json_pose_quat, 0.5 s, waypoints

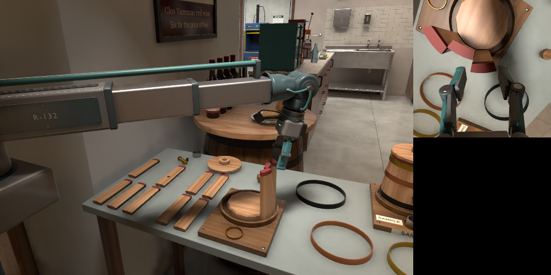R 550 -568 185, -11 18 -98, 86 50 0, 48. Base. Camera -225 -718 557, 84 42 -36, 44 -90 -2
{"arm": {"position": [0.550, -0.568, 0.185], "rotation": [0.092, -0.495, -0.862, -0.051], "gripper": 0.048}, "base": [0.000, 0.000, 0.000]}

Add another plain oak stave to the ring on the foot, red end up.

{"arm": {"position": [0.554, -0.560, 0.206], "rotation": [0.090, -0.511, -0.854, -0.047]}}
